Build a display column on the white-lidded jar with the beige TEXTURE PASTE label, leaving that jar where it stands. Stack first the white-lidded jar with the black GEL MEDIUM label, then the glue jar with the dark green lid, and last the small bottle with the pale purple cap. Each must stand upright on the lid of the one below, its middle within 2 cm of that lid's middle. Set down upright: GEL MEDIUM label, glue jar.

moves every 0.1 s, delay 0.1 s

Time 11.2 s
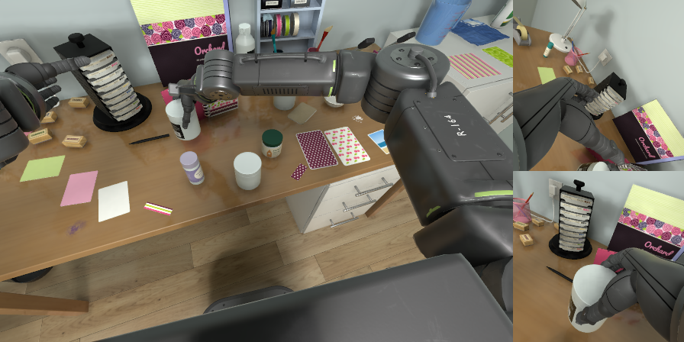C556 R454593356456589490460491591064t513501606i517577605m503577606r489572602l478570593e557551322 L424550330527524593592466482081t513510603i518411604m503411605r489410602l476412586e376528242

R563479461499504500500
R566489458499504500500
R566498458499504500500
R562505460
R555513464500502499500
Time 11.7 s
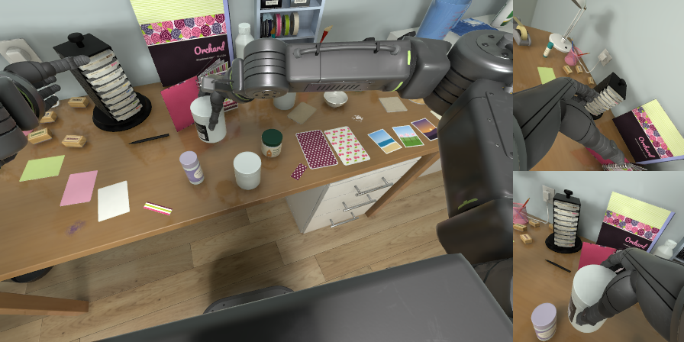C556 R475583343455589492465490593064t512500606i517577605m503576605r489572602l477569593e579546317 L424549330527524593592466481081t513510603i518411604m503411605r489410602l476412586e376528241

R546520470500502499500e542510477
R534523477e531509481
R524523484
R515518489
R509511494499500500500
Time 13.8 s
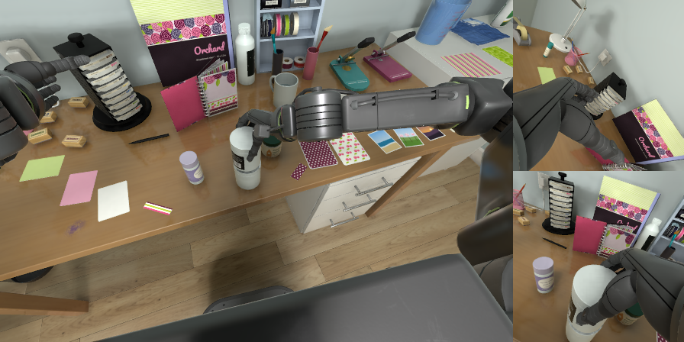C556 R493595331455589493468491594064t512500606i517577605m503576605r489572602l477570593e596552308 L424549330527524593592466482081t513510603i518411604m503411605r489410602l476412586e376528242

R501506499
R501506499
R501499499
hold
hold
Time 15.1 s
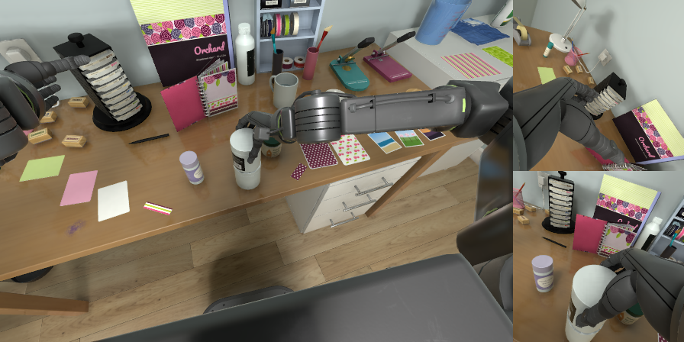C556 R494596331455589493468491594068t512497605i518577605m504577605r490572603l478568593e596553308 L424549330527524593592466482081t513510603i518411604m503411605r489410602l476412586e376528242

Rt499500500i500502500m500502500r500502500l499505499
Rt500499500i500502500m500503500r500504500l499505499
Rt501491496i500512498m500512499r500511500l499512496
Rt502482491i499519494m500517496r500519497l499520491
Rt502477486i499521491m500518493r500524492l500521488
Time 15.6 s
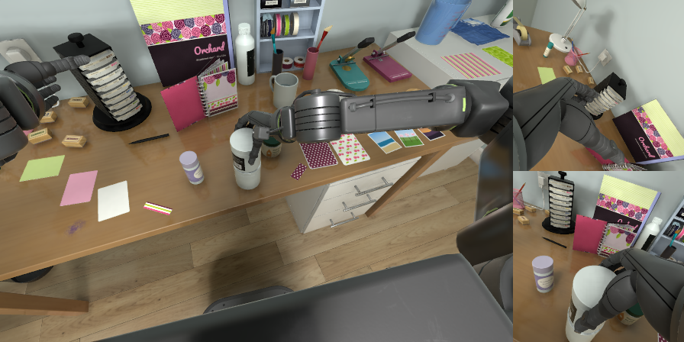C556 R493596331455589493468491594081t512491603i518586604m504586605r489581603l477577591e596553308 L424549330527524593592466482081t513510603i518411604m503411605r489410602l476412586e376528242

R501498499t500486491i500512493m500513493
R501492499t500496498i500504497m500507496
R501482499t501502501
R503469501
R507460506501501500500t500502501l499503497
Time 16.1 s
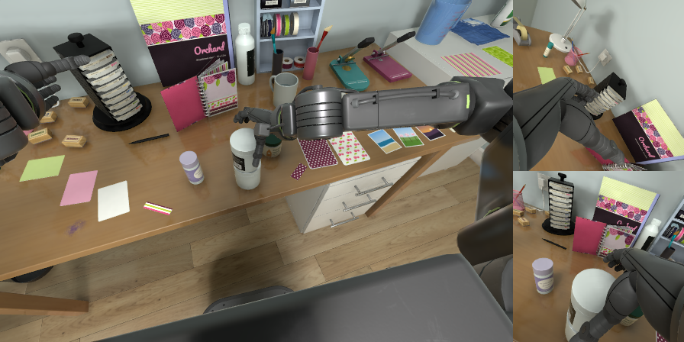C556 R493593331455589493468491594081t513476596i518601597m504601598r489602595l478593582e596552308 L424549330527524593592466482081t513510603i518411604m503411605r489410602l476412586e376528242

R520464519
R534476533501502499500
R545494543501503499500e527496476
R549511548501504499500e525503477
R547526545501504499500e520506480
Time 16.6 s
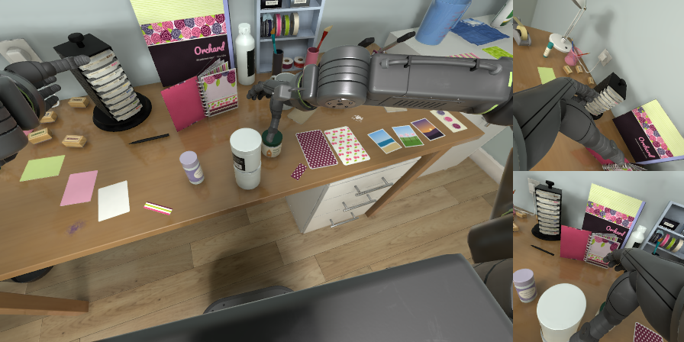C556 R503583341456590495469490595081t513477596i518601597m504601598r489602595l477594581e602547303 L424549330527524593592466481081t513510603i518411604m503411605r489410602l476412586e376528242

R542537540501504499500
R534541532501503498500
R527541525l499503498
R520536518501502499500
R515528513l499503497
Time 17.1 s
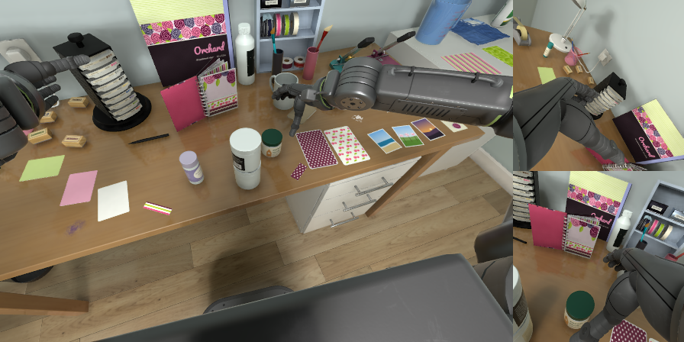C556 R517597355457590497473490596081t513477596i518601597m504601598r489602595l477595580e608550297 L424549330527524593592466482081t513510603i518411604m503411605r489410602l476412586e375528242

R509518507l499503497
R505510503l500502498
hold
hold
hold
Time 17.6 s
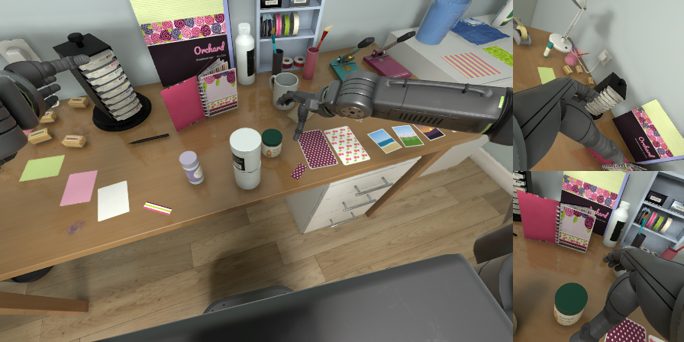C556 R520603358457590498474490596081t513477596i518601597m504601598r489602595l476599577e608553297 L424549330527524593592466482081t513510603i518411604m503411605r489410602l476412586e375528242

hold
R496507499t500505503i500494504m500495503r500496503l500496504
R491516499
R486528498i500494504m500495503r500496503l500496504
R482535498i500496502m500496503r500495503l500496503
R481538497t500501501
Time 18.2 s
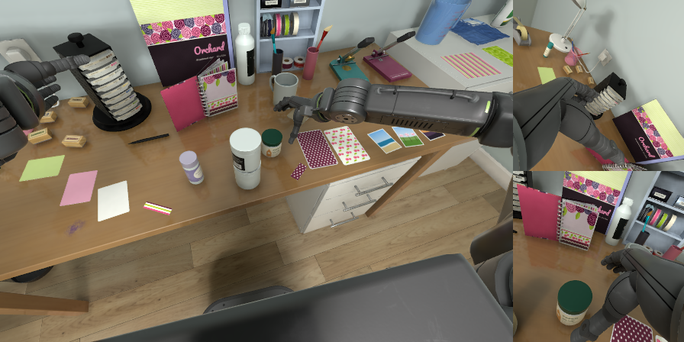C556 R517608358457590498474490596081t512482599i518595601m504596601r489598598l476594581e607555298 L424549330527524593592466482081t513510603i518411604m503411605r489410602l476412586e375528242

R482536498t500501501
R485531498t500502501
R488524498t500505502i500496502m500497501
R492516498t500501501i500501500m499500500
Ri500501500m500501500
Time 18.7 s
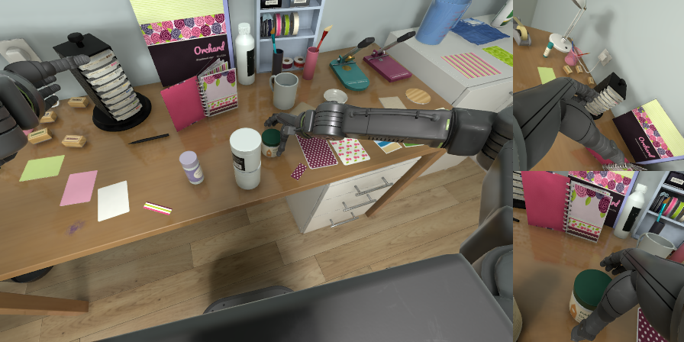C556 R511621357457590498474490596081t512486601i518592603m504593603r490594600l476592583e601562302 L424549330527524593592466482081t513510603i518411604m503411605r489410602l476412586e376528242

Rt500499500i500502499
hold
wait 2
Rt500507503i500493503m500493502r500495502l500495503
Rt500513503i500488503m500487502r500489502l500491506
Rt500513503i500488503m500487502r500489502l500491506
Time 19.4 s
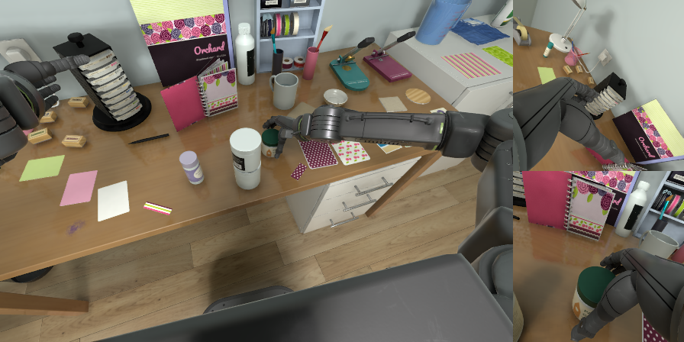C556 R511622357457590498474490596081t512486602i518593602m503594604r490593600l476591583e600564303 L424549330527524593592466482081t513510603i518411604m503411605r489410602l476412586e376528242

Rt500510501i500492501m500490500r500490501l500493504
Rt500503500i500491500m500489500r500489500l501494503
Ri500487500m500488500r500488500l501491503
Rt500502500i500487500m500488500r500488500l500491502
Rt500508500i500494500m500495500r500493500l500490501
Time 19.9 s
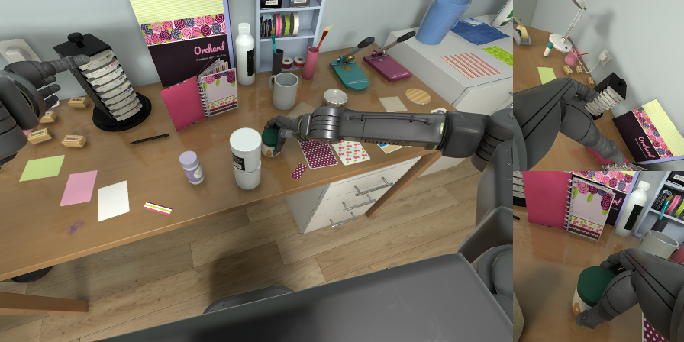C556 R511622357457590498474490596063t513499604i518575605m504574605r490575602l477579590e600564303 L424549330527524593592466482081t513510603i518411604m503411605r489410602l476412586e376528242

Rt500512500i500495500m500495500r500495500
Rt500505501i500498500m500499500r500495500l500494500
Rt501514500i500491499m500495499
Rt501524499i500485498m500492498r500497500
R500495499t501528498i500484498m500491499e499494502
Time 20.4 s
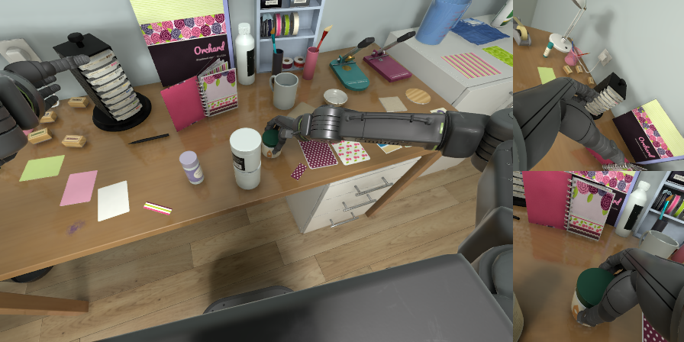C556 R511622357457590498474490596055t513502605i518569605m504569605r490565602l477567591e600564303 L424549330527524593592466482081t513510603i518411604m503411605r489410602l476412586e376528242

R500487499t501528497i499484498m500490499r500497500l500498500
R500475499501499500500r500496499
R500462498m500490498
R499449497500497500500
R498437495500496500500
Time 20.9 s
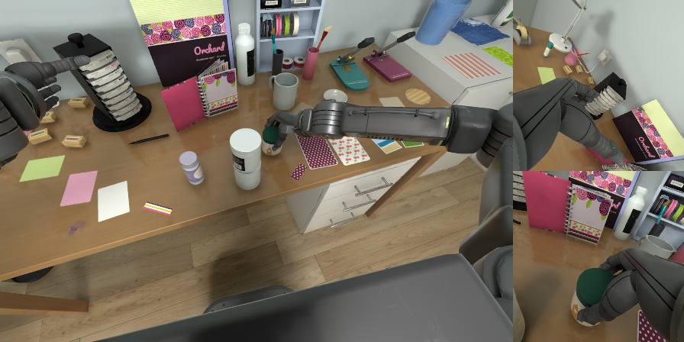C556 R511617357457590498474489596052t513503605i517568605m503568606r489564602l477564591e601561303 L424549330527524593592466482081t513510603i518411604m503411605r489410602l476412586e376528242

R497430494500495500500
R496426493500494500500e504466498 Le501500501
R493425489500493500500e501466499
R490425485500492500500
R484431476500492500500
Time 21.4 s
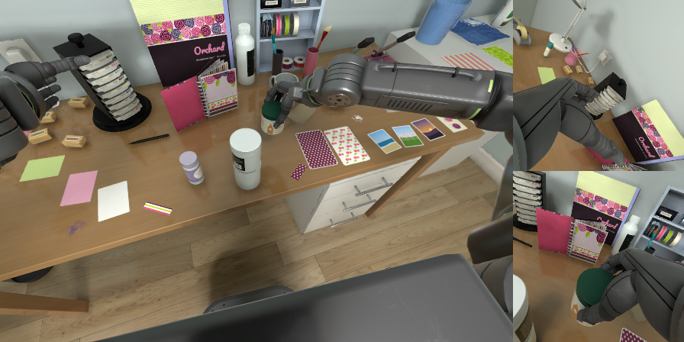C556 R510592356458590496468489594052t513503605i517568605m503568605r489564602l477564591e603549302 L424549330527524593592466482081t513510603i518411604m503411605r489410602l476412586e376528242

R478441465500492500500t499528497m501491498
R472456456500493500500
R469473451500493500500
R470491453500494500500e488490509
R474506459
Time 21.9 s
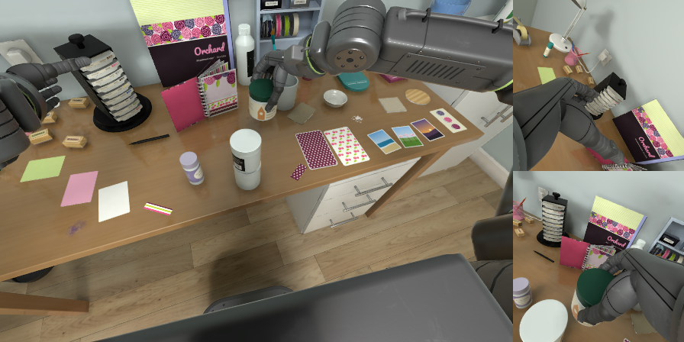C556 R501572343458591492459489591052t512503605i517568605m503568605r489564602l477564591e601541303 L424550330527524593592466482081t513510603i518411604m503411605r489410602l476412586e375528242

R481516469500497500500
R487519479
R493516487
R496510493
R499505496
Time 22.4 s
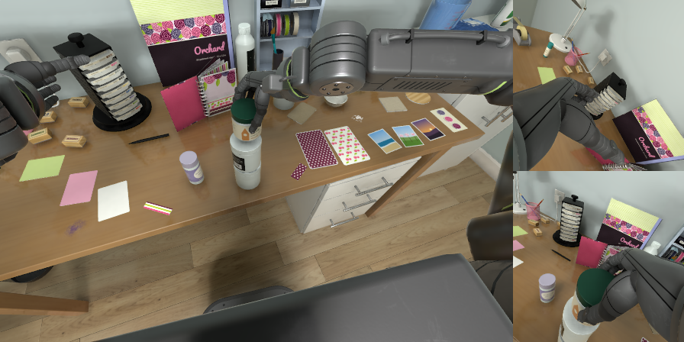C556 R494576332459591491456489589052t512503605i517568605m503568605r489564602l477564591e598541306 L424549330527524593592466482081t513510603i518411604m503411605r489410602l476412586e376528242

hold
hold
hold
hold
R501501499
R501503499
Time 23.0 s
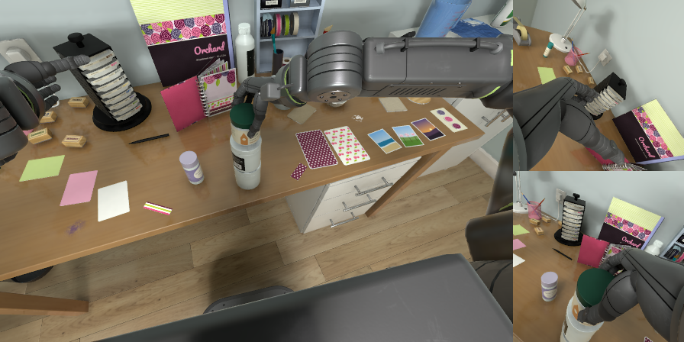C556 R493577331459591490455489589052t512503605i517568605m503568605r489564602l477564591e598541306 L424549330527524593592466482081t513510603i518411604m503411605r489410602l476412586e376528242

R501505499
R501506499
R501507499
R500507499
R500507499
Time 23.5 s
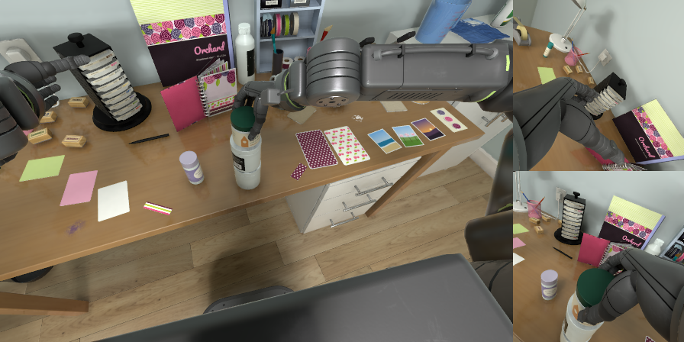C556 R494579331459591490455489589052t512503605i517568605m503568605r489564602l477564591e598542306 L424549330527524593592466482081t513510603i518411604m503411605r489410602l476412586e376528242

R500506499
R500499499
hold
hold
hold
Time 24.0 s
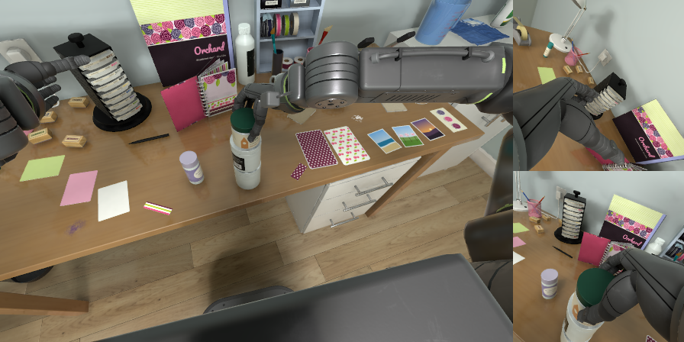C556 R493580332459591490455489589052t513503605i517567605m503568605r489564602l477564591e598543307 L424549330527524593592466482081t513510603i518411604m503411605r489410602l476412586e376528242

R501499499
hold
Rt500525497i500486498m501492498r501498500
Rt500511500i500494499m500496499r500499500
R500498499t500499500i500501500m500501500r500501500
Rl500501500
Rt500499500i500502500m500502500r500502500l500502500
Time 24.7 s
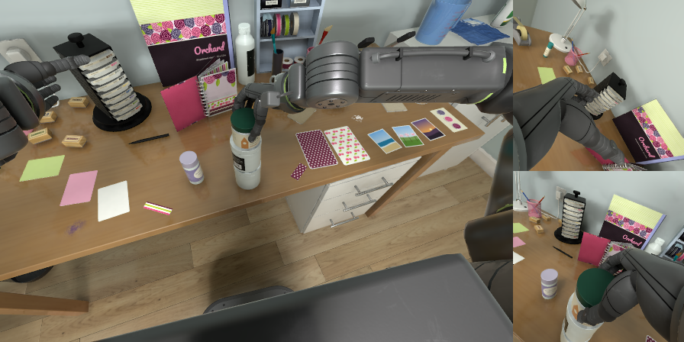C556 R494580332459591490455489589054t513502605i518568605m503569605r489564602l477564591e598543306 L424549330527524593592466482081t513510603i518411604m503411605r489410602l476412586e376528242

Rt500499500i500502500m500502500r500503500l500504500
Rt500497500i500504500m500504500r500504500l500505500
Rt500491499i500513500m500513500r500515500l500510500
Rt500486497i500518499m500518500r500521500l500520494
Rt500483494i500520496m500520497r500521498
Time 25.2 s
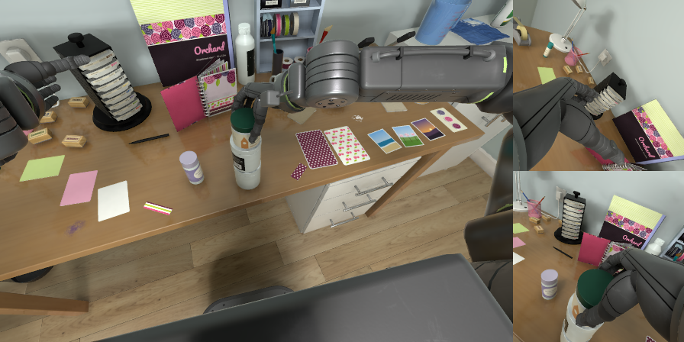C556 R493580331459591490455489589065t512497605i518574606m503575605r489570602l477571592e598543306 L424549330527524593592466482081t513510603i518411604m503411605r489410602l476412586e376528242

R501498499t500494499i500502500m500503500r500506500l500507497
R501492499t500498499i500501500m500502500r500504500l499505497
R500483499t500498498i500505497m500503499r500506499l499507495
R497469499501498498500t500497498i500509496
R492460498503497496500t500499499
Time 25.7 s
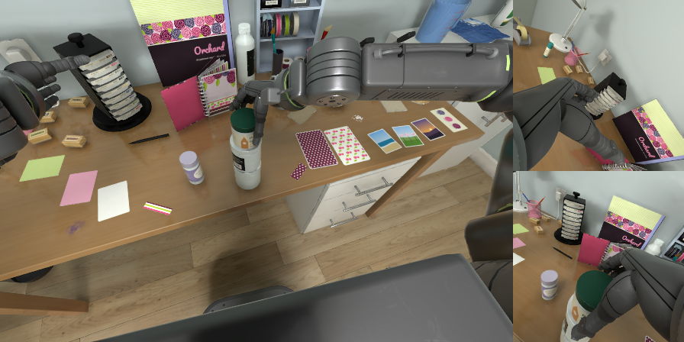C556 R494578331459591490455489589081t513485601i518587605m503590605r489590602l477587586e598542306 L424549330527524593592466482081t513510603i518411604m503411605r489410602l476412586e376528242

R478463495506494491500t500502501l499505497
R463474492509491487500i500504498l499503498e455468522
R453488490512489484500l499503498
R449500489513488482500l500501499
R451508489514488482500
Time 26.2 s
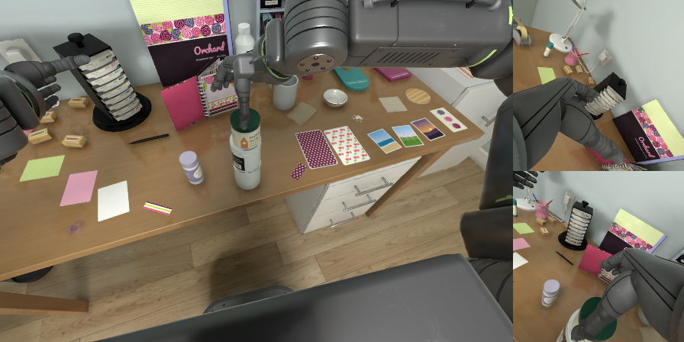C556 R485567330470595494447488584081t513485601i517591604m503594603r489594600l476592583e587532312 L424549330527524593592466482081t513510603i518411604m503411605r489410602l476412586e375528242

R455515490514487482500
R459520491515487482500
R462525491514487482500
R466530492514488482500e442494506
R468534492514488482500e444498504
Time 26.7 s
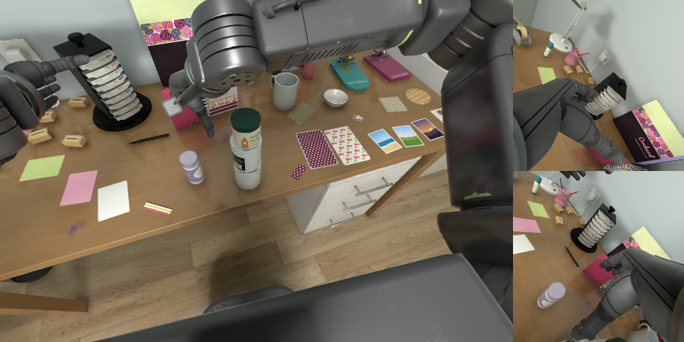C556 R469573328494599509431489572081t513485601i517591603m503594603r489594600l476592582e563526318 L424549330527524593592466482081t513510603i518411604m503411605r489410602l476412586e376528242

R472538492514488483500e446501501
R474540493513488484500e449506500
R478541494512489486500
R481539495510491488500
R485534495508493491500
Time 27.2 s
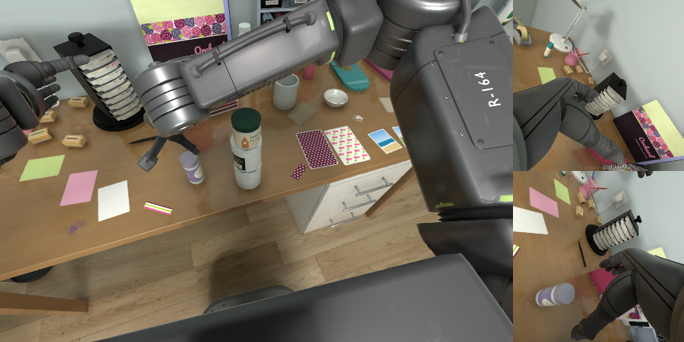C556 R458586326513596526419495559081t513485601i517591603m503594603r489594600l476593582e543527319 L424549330527524593592466482081t513510603i518411604m503411605r489410602l476412586e376528242

R488528496505496494500
R492518497
hold
hold
hold
